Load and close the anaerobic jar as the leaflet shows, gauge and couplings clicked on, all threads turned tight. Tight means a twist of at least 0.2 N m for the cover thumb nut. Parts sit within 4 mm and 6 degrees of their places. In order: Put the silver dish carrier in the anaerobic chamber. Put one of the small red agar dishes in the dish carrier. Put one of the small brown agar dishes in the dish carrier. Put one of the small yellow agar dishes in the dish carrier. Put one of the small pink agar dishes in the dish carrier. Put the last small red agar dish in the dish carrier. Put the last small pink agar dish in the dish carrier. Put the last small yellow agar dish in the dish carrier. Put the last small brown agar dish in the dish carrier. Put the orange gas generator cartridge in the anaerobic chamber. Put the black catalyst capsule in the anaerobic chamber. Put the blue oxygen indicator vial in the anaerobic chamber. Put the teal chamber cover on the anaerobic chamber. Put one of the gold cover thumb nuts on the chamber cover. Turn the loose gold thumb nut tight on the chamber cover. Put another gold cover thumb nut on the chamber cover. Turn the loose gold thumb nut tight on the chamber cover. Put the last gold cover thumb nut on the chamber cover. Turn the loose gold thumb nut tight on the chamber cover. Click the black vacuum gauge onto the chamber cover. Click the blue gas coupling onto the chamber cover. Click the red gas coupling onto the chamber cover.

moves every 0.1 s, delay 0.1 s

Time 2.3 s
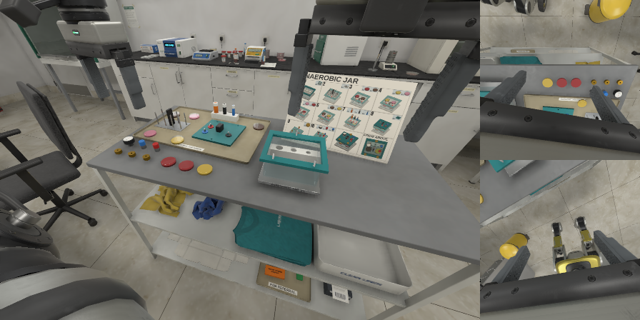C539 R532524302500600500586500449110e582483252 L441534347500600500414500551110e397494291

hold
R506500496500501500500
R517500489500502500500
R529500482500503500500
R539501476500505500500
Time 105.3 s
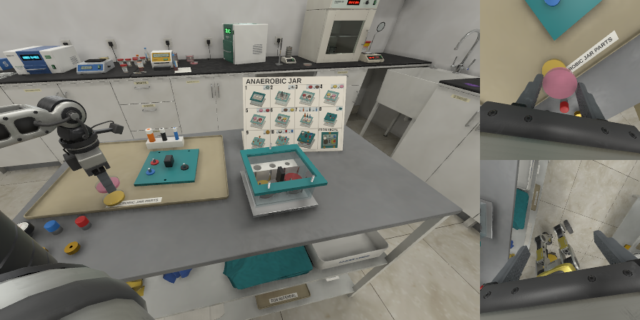C539 R591526263500600500567500426110e616499202 L411594347499600500569501427056e382532281

L562488507499510499500
L562489507500510500500
L562490505500510500500
L563490503500511499500
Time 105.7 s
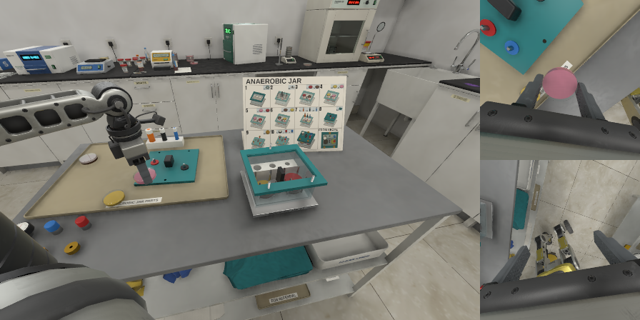C539 R591526263500600500567500426110e616499202 L435589350500600500558500419056e388532298

L563490502500511499500
L563491501500510500500
L563492500500510500500e541498541
Re500499499 L563492500500510499500e545495537
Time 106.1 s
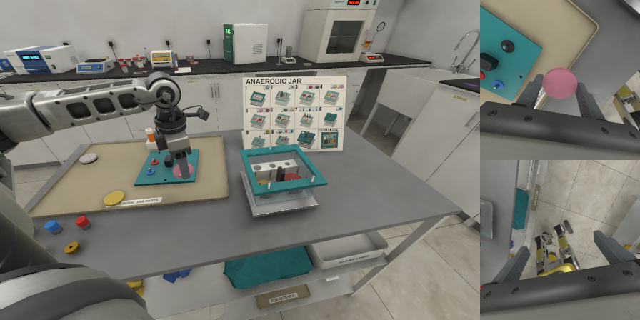C539 R591526263500600500567500426110e616499202 L466584351499600500543500410056e402533317

L563493500500509499500
L563495500500509500500
L563496501500508500500
L562499502500508499500
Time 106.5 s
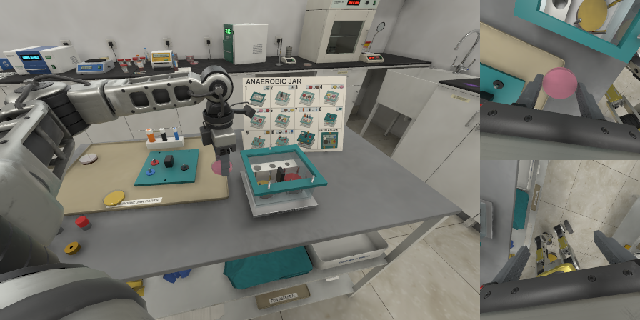C539 R591526263500600500567500426110e616499201 L493582350499600500530500404056e424532332

L559503502500507499500
L545509501500505499500
L529512501501504500500
L513509501
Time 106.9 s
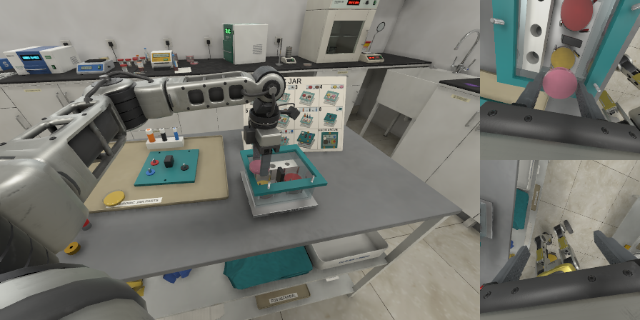C539 R591526263500600500567500426110e616499201 L517583350500600499520499402056e447533338

hold
L499500501500500499500
L499500501
L500502500
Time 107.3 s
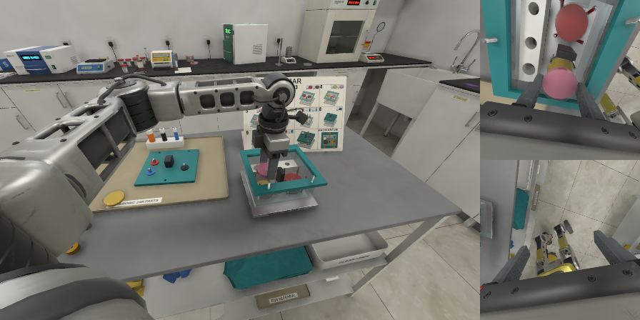C539 R591526263500600500567500426110e616499201 L521585351500600500518500402056e450534338

L500511500
L500521501e500505500
L499528501
L500527500501500499500
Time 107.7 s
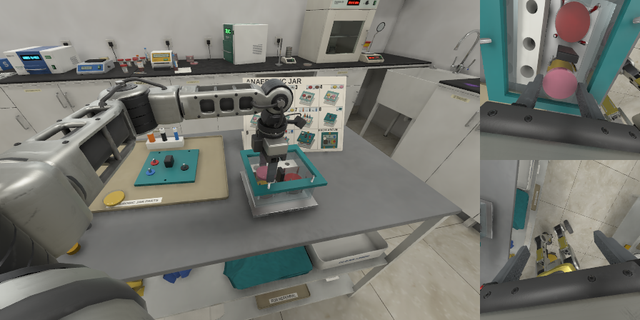C539 R592526263500600500567500426110e616499201 L521590351500600500518500402056e450535338

L500522500
L500514500
L500506500
hold
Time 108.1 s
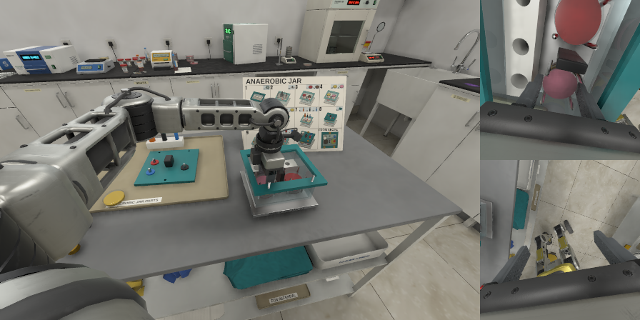C539 R591526263500600500567500426110e616499201 L521599351501600500518500402056e450539338

hold
hold
L500500500500500500506
hold
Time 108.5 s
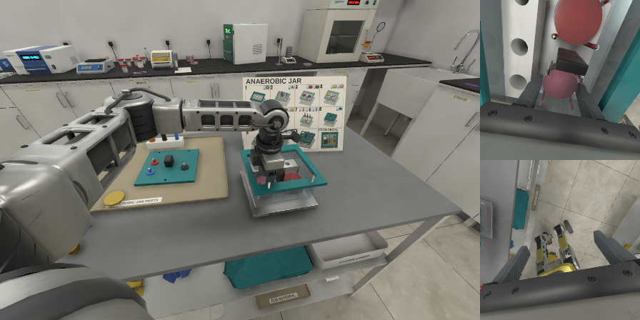C539 R591526263500600500567500426110e616499201 L521599351501600501518500402056e450539338

hold
hold
L500489500
L500476500
L500467500
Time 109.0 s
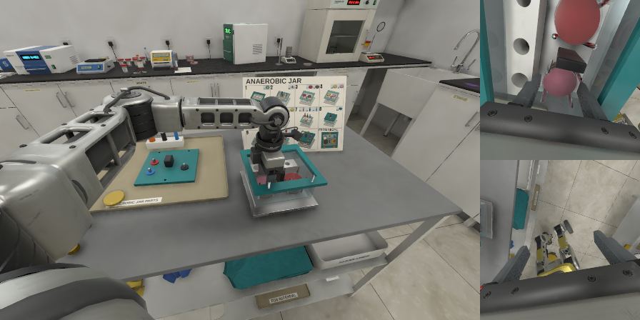C539 R591526263500600500567500426110e616499201 L521596351501600501518500402062e450538338

L498464500500499500500
L486470500500497500500
L471481499499494500500
L455491499499491500500
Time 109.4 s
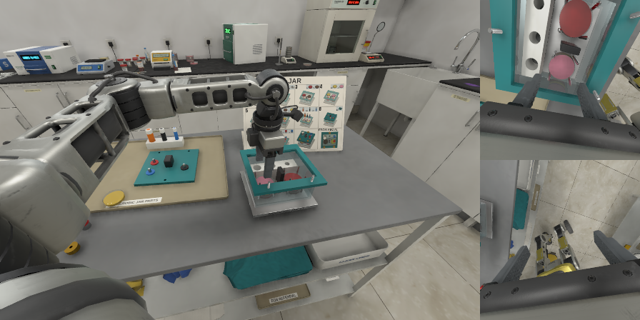C539 R591526263500600500567500426110e616499201 L517583351501600501521501402062e447532338

L444497499500489501500
L439502500500487501500
L439505500499486500500
L439507501499485500500
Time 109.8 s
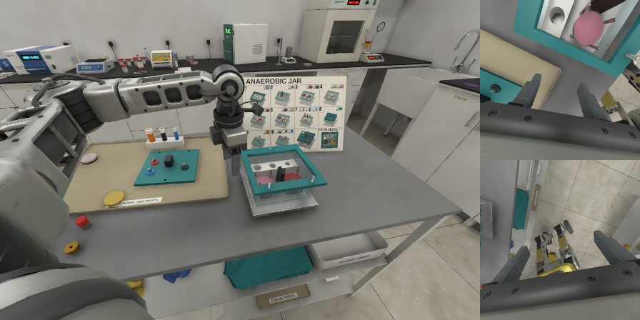C539 R591526263500600500567500426110e616499201 L493582351501600501538500408062e426532333

L440509502500484500500
L440510501500484501500
L440510500499484501500
L440511499499484500500
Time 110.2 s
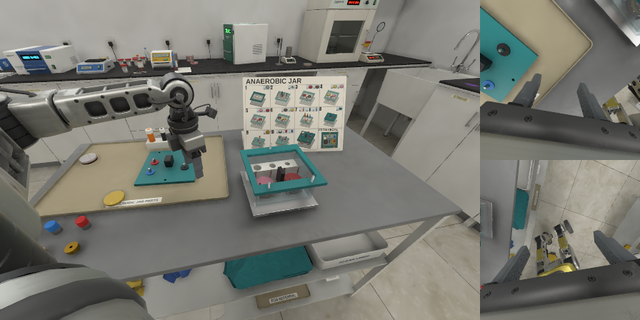C539 R592526263500600500567500426110e616499201 L470585352501600500556500417062e405533319

L440512497500484500500
L440512495500485501500
L441513494500485501500e476498459
L441515494500485500500e480499461
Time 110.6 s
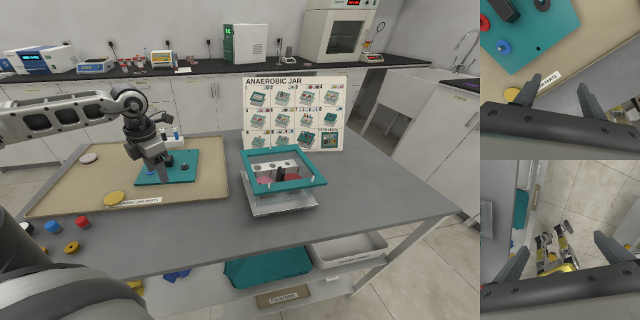C539 R592526263500600500567500426110e616499201 L440591350500600500576500435062e390532302

L441515494500486500500e485499465
L443516495500487500500e489498469
L447518495500489501500
L458517497500492501500
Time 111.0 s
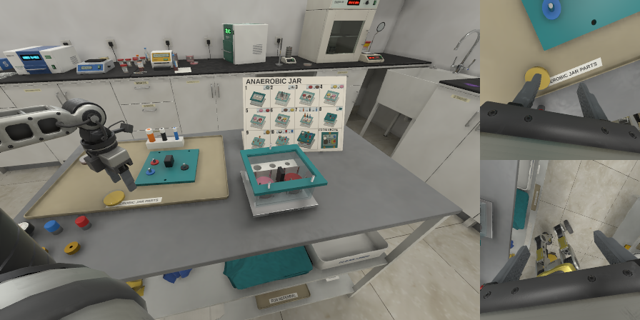C539 R591526263500600500567500426110e616499202 L415598348501600500588499453062e383532286

L472514498500495500500
L487508499500497500500
L496502500
hold
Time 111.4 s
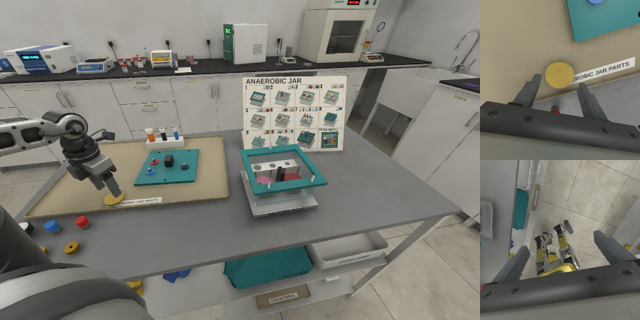C539 R592526263500600500567500426110e616499201 L404603347501600500591499459062e382531281

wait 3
L501500500
hold
L501500500
hold
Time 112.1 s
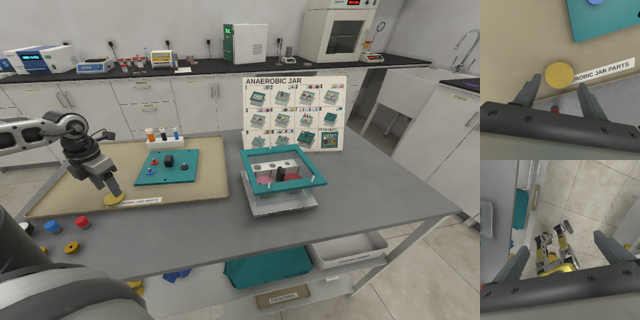C539 R591526263500600500567500426110e616499201 L405603348500600500591500459062e382531281

hold
L499510500500501500509
L499519501
L499520501
L500515500
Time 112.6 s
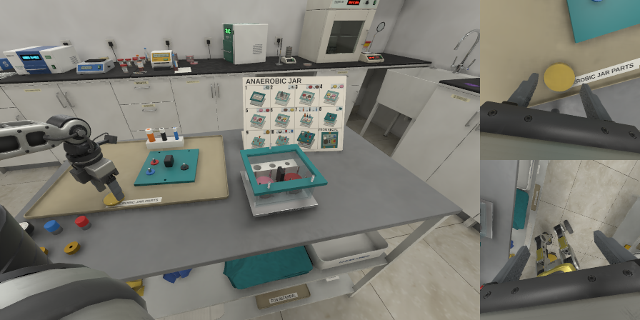C539 R591526263500600500567500426110e616499201 L405607348500600500591500458071e382531282

L500508499
hold
hold
hold
L500499500500500501485
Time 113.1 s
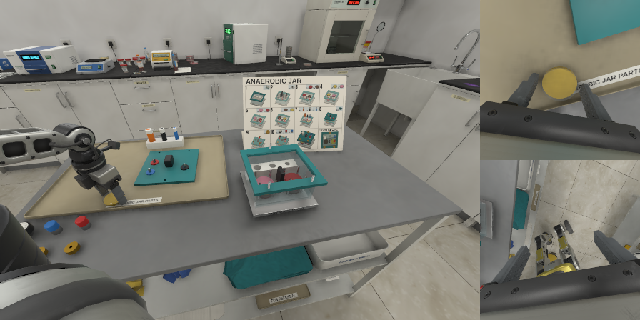C539 R591526263500600500567500426110e616499201 L404611348500600500591500458071e383531284

hold
L500500500500500500500
L500501500500500499497
hold
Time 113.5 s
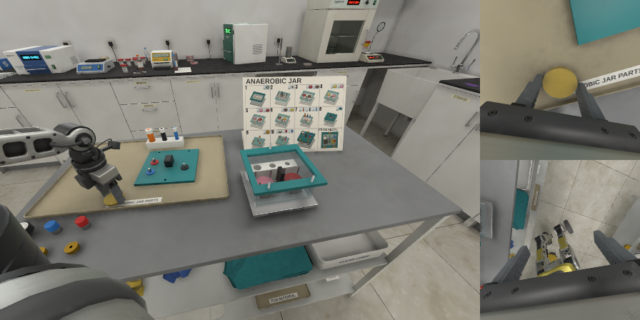C539 R591526263500600500567500426110e616499201 L404611348500600500591500458057e382531284

L500501500500500500500
L500501500500500500496
L500501500500500500509
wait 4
L504488501500501500507
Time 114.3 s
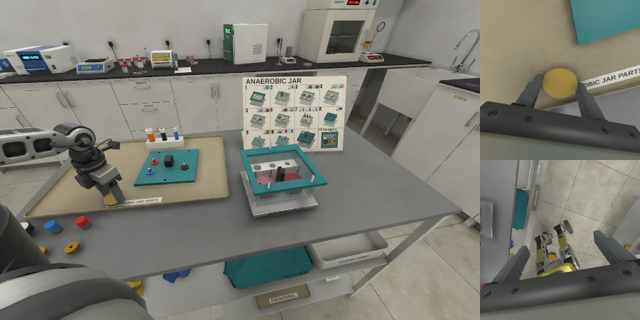C539 R591526263500600500567500426110e616499202 L404611348500600500591500458057e382531284

L510475501500503500500e499503497
L526468502500506500500
L542467504500508500500
L553471506499510500500
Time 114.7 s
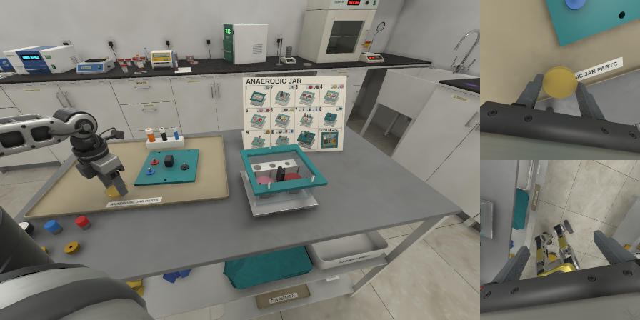C539 R592526263500600500567500426110e616499202 L413600348500600500588500452057e382531283

L558477506499511500500
L560482506500511500500
L560484507500512499500
L561486507500513499500
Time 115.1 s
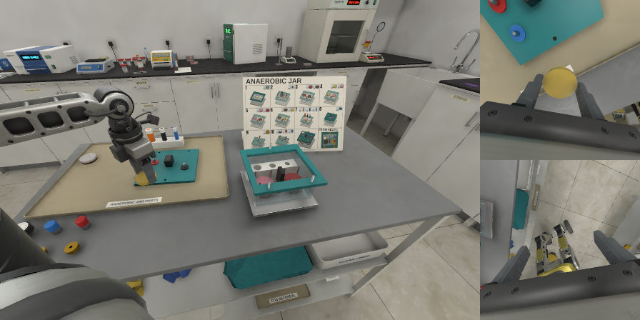C539 R591526263500600500567500426110e616499201 L438590351499600500579500439057e387532296

L561488507500513500500
L562490505500513500500
Re500500501 L562491504500513500500e539498541
L562492503500514499500e543496538
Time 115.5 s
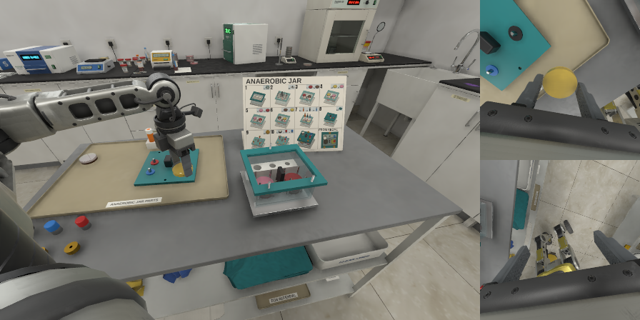C539 R591526263500600500567500426110e616499201 L461586353499600500567500426057e400534315

L562492502500514499500e546496534
L562494501500513500500
L562495501500513500500
L563496501500513499500
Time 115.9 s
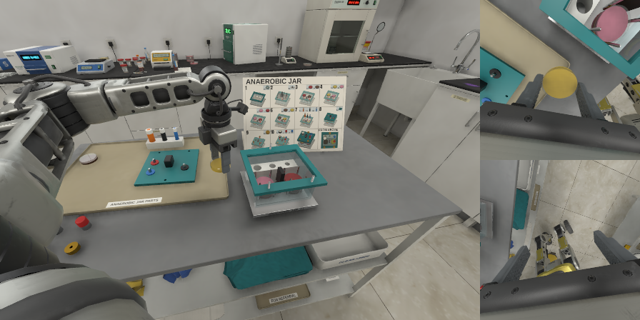C539 R591526263500600500567500426110e616499201 L488582353499600499551500414057e421532330

L563496502500513499500
L563497502501512499500
L563499503501511499500
L562502504501510500500
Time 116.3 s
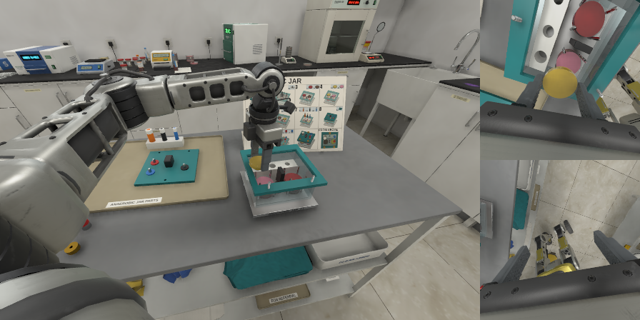C539 R591526263500600500567500426110e616499201 L519581354500600499531500405057e446532338

L558505503500509500500
L545508502500507499500
L529511502501505499500
L513508503
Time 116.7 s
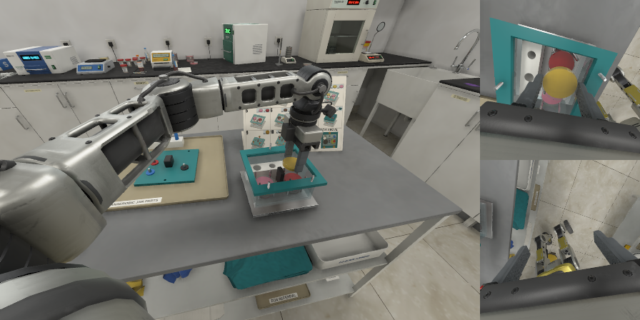C539 R591526263500600500567500426110e616499202 L541583354499600499519499402057e470532336

hold
L500500500
hold
L500501500
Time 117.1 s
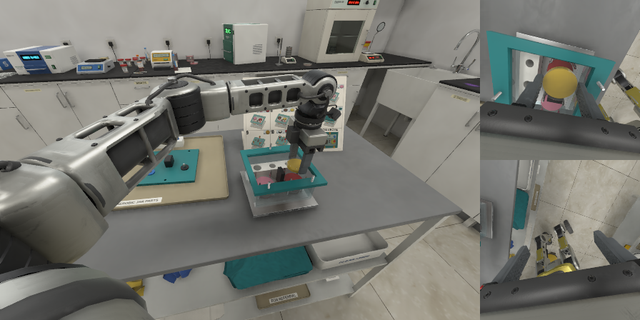C539 R591526263500600500567500426110e616499201 L544585355500600500518500402057e474533335

L500508500
L499516500
L499521500
L500521500
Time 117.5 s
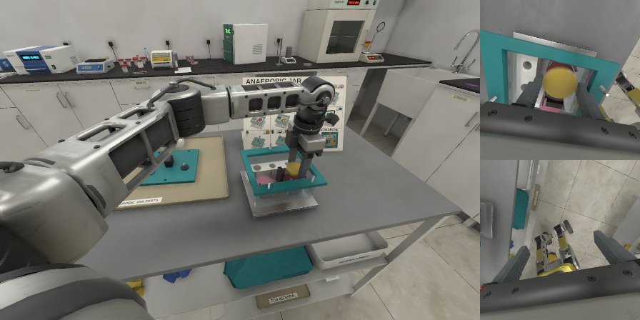C539 R591526263500600500567500426110e616499201 L543589355500600500518500402057e474535335

L500516500
L500510499
L500505500
hold
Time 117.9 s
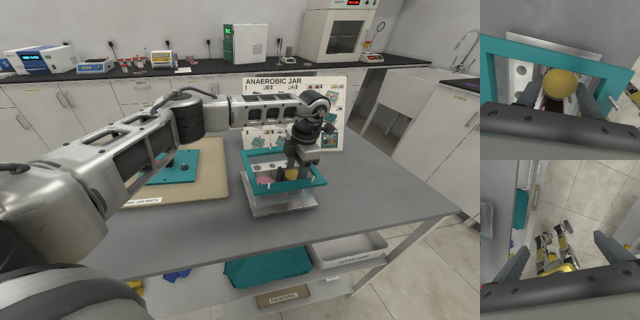C539 R591526263500600500567500426110e616499201 L543595355500600500518500402057e474538335

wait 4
L499500500
hold
hold
hold
L500501500500500500510
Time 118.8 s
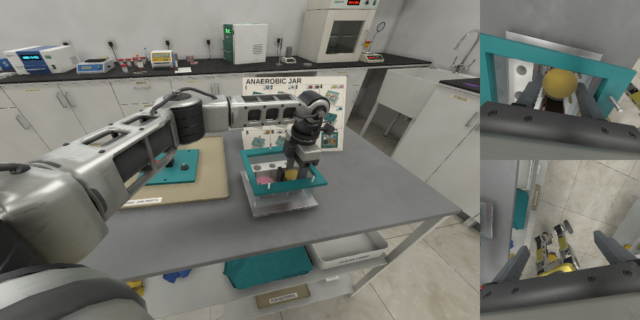C539 R591526263500600500567500426110e616499201 L543596355500600500518500402057e474538335

L500501500500500500506
hold
hold
hold
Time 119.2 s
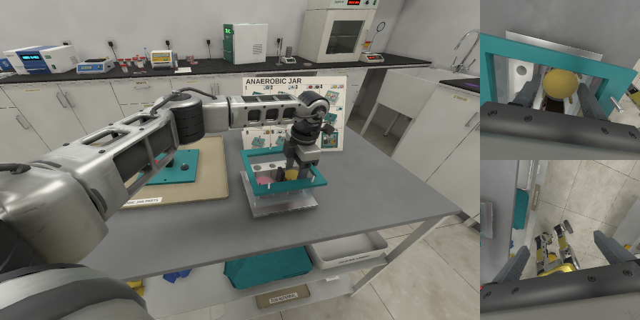C539 R591526263500600500567500426110e616499201 L543596355500600500518500402063e474538335

hold
L500488500
L500475500
L499466500500499500500
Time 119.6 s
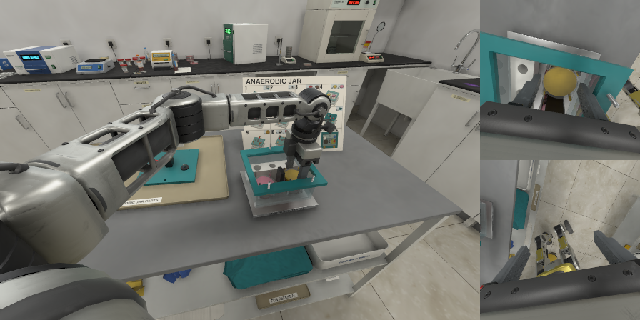C539 R591526263500600500567500426110e616499201 L543592355500600500518500402063e474538335

L495465501500497501500
L480471505501492502500
L463480508502487502500
L448488511503483503500e457491506
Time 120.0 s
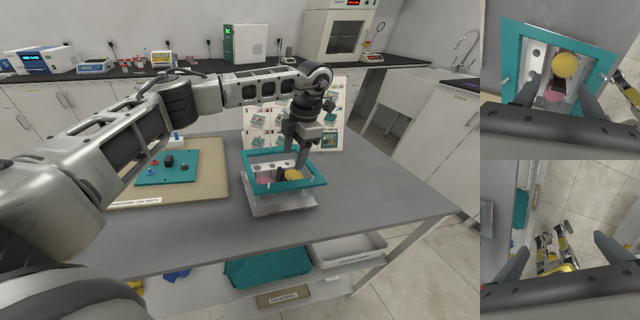C539 R591526263500600500567500426110e616499202 L539580356498600501524501403063e471531336

L441494513504479504500e452492503
L438499514505476505500
L437501514505475505500
L437502514506474504500
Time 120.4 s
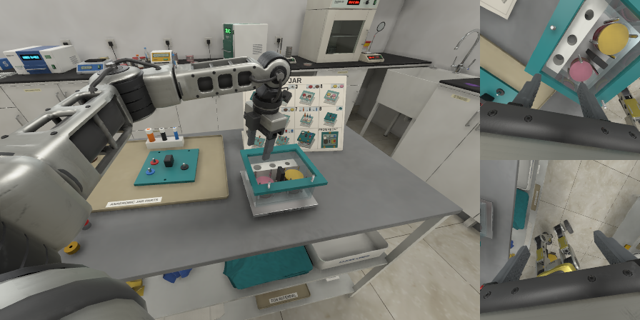C539 R591526263500600500567500426110e616499202 L512577362491599507556510418063e450528338

L437503514507473504500
L437505515509472504500
L437506515510471503500
L437506514510471503500
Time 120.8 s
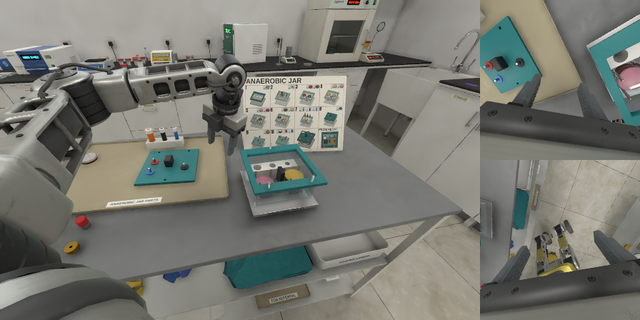C539 R591526263500600500567500426110e616499202 L484578369482598513583522449063e430529334

L438506514511471503500
L438507514512471502500
L438507513512472501500
L437508513513472501500
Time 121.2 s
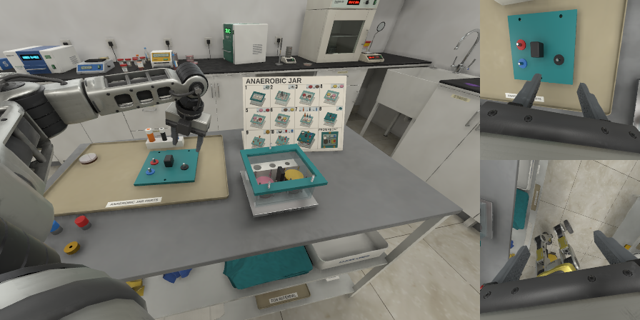C539 R591526263500600500567500426110e616499202 L457581375473594519595529494063e413531326

L437508513514473501500
L438508513514474500500
L438508513515475499500
L438509513515476499500
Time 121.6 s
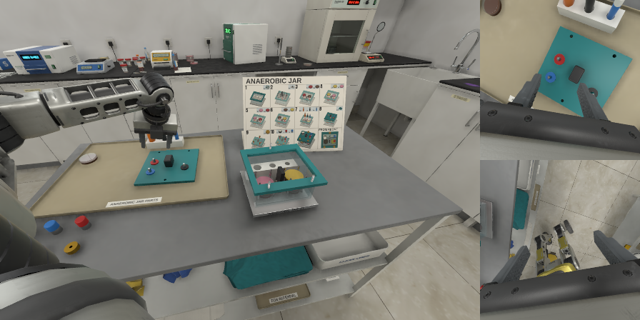C539 R591526263500600500567500426110e616499202 L433584380465590525591527533063e401533316

L438509513514477499500
L439509513514479499500
L439510513514481499500
L439511513513482498500
